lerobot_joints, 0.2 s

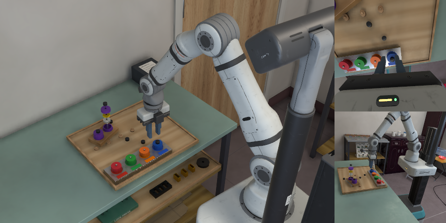R joints -12 31 113 0 36 12, 538 98 92, 0 0 -100, -1 -100 0, 26. Torso joints 500. Base. Camera -476 750 1161, 64 -45 -63, -57 -82 0
{"j1.pos": -11.6, "j2.pos": 31.4, "j3.pos": 112.7, "j4.pos": -0.2, "j5.pos": 35.7, "j6.pos": 12.3, "grip.pos": 24, "t1.pos": 500.5, "forward.pos": 0.0, "left.pos": 0.0, "turn_left.pos": 0.0}

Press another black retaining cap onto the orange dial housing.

{"j1.pos": -12.0, "j2.pos": 35.7, "j3.pos": 105.6, "j4.pos": -0.2, "j5.pos": 38.5, "j6.pos": 12.7, "grip.pos": 26, "t1.pos": 500.3, "forward.pos": 0.0, "left.pos": 0.0, "turn_left.pos": 0.0}
